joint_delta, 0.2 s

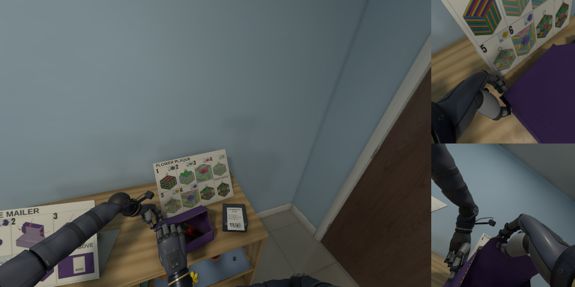R joints 23 16 -80 103 -86 -71 95, 471 60 226, 95 16 -29, 28 5 96, 3, tips 15 36 125, 24 54 126, 7 53 126, -10 41 66, -21 40 59. L joints 60 30 -75 67 77 -56 30, 600 114 80, -40 -30 -87, -91 21 35, 37, tips 15 -21 125, 24 -72 126, 6 -72 125, -10 -40 66, -22 -39 59. Torso joints 806. Base. Camera 135 -26 725, 84 -26 -48, -29 -96 0

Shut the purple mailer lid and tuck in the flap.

R501498498489487496515497t501514495i499491497m499494496r500500499l500500499 L491500495503490512505496t498497500m500500500r500501500l500500500 B500500500
